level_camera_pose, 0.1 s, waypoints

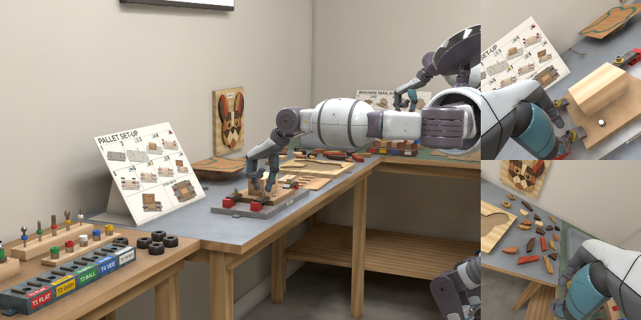R 740 332 2927, 0 100 0, -75 1 66, 14, tips 22 34 153, 23 82 155, 8 55 93. L 67 464 2054, -1 100 1, 87 1 -50, 8, tips 21 -38 154, 23 -78 155, 9 -54 93. Base. Camera 555, 0 18 98, 100 1 0
R685583982500600500425501566014t500500500i500500500m500500500 L517616764499600501587501450008t500500500i500500500m500500500 B500500500

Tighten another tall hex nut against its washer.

R685583982500600501425500566014t499500500m500500499 L517619765499600500587501450008
